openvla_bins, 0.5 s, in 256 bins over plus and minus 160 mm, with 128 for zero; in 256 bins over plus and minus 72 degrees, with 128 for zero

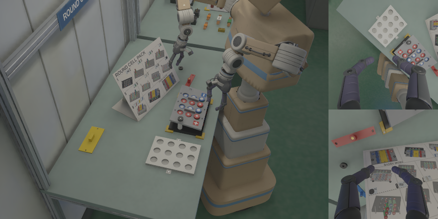R 59 -256 1965, -23 74 63, -63 38 -68, 40, tips 0 -29 146, 0 28 147. L 215 -27 1493, -23 74 64, -51 -65 57, 43, tips 0 30 146, 0 -30 146. Base. Camera 1369, 0 -71 -71

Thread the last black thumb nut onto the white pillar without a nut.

128 128 128 128 128 128 81 128 128 128 128 128 128 128 128 128 128 128 128 87 128 128 128 128 128 128 136 136 112
